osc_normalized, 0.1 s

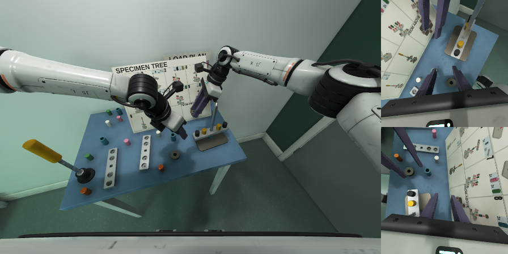R 593 -22 896, -4 42 -91, 99 10 0, 41. L 464 48 899, 28 -22 -93, -61 -79 0, 52. Base. Head 0 50. Camera 147 0 1308, 65 0 -76, 0 -100 0

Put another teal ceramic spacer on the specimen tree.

[-0.080, 0.100, -0.008, 0.000, 0.000, 0.000, 0.36, -0.033, 0.130, -0.030, -0.007, -0.017, 0.160, 0.19, 0.000, 0.000, 0.000, 0.000, 0.000]
